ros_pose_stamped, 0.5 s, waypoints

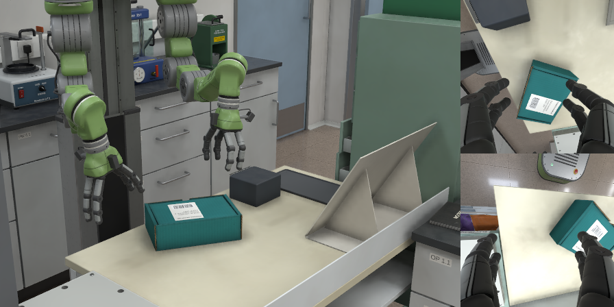R 520 -361 971, 6 22 -97, -17 96 21, 126, tips 18 -74 147, 18 74 147, -18 74 146, -18 -74 147. L 539 -17 1001, 1 -14 -99, 98 -17 3, 92, tips 18 54 147, 18 -54 147, -18 -54 146, -18 54 146. Base. Camera 1780 -1162 1607, -69 65 -33, 69 73 0
right_pose: {position: {x: 0.5202, y: -0.3610, z: 0.9709}, orientation: {x: -0.084, y: 0.990, z: 0.108, w: 0.042}}
right_gripper: {position: 0.1261}
right_thumb: {thumb_x: 0.0184, thumb_y: -0.0737, thumb_z: 0.1471}
right_index: {index_x: 0.0184, index_y: 0.0740, index_z: 0.1467}
right_middle: {middle_x: -0.0184, middle_y: 0.0744, middle_z: 0.1464}
right_ring: {ring_x: -0.0184, ring_y: -0.0738, ring_z: 0.1470}
left_pose: {position: {x: 0.5388, y: -0.0172, z: 1.0012}, orientation: {x: 0.765, y: 0.640, z: -0.040, w: 0.055}}
left_gripper: {position: 0.0920}
left_thumb: {thumb_x: 0.0185, thumb_y: 0.0542, thumb_z: 0.1468}
left_index: {index_x: 0.0184, index_y: -0.0538, index_z: 0.1467}
left_middle: {middle_x: -0.0184, middle_y: -0.0542, middle_z: 0.1463}
left_ring: {ring_x: -0.0184, ring_y: 0.0539, ring_z: 0.1464}
base: {forward: 0.0000, left: 0.0000, turn_left: 0.000}

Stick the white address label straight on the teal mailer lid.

right_pose: {position: {x: 0.5194, y: -0.3606, z: 0.9713}, orientation: {x: -0.084, y: 0.990, z: 0.108, w: 0.041}}
right_thumb: {thumb_x: 0.0184, thumb_y: -0.0731, thumb_z: 0.1471}
right_index: {index_x: 0.0184, index_y: 0.0739, index_z: 0.1468}
right_middle: {middle_x: -0.0184, middle_y: 0.0745, middle_z: 0.1467}
right_ring: {ring_x: -0.0184, ring_y: -0.0736, ring_z: 0.1472}
left_pose: {position: {x: 0.5422, y: 0.0106, z: 1.0107}, orientation: {x: 0.744, y: 0.664, z: -0.051, w: 0.057}}
left_gripper: {position: 0.0916}
left_thumb: {thumb_x: 0.0184, thumb_y: 0.0532, thumb_z: 0.1467}
left_index: {index_x: 0.0184, index_y: -0.0537, index_z: 0.1462}
left_middle: {middle_x: -0.0184, middle_y: -0.0543, middle_z: 0.1462}
left_ring: {ring_x: -0.0184, ring_y: 0.0539, ring_z: 0.1467}
base: {forward: -0.0001, left: -0.0006, turn_left: 0.000}
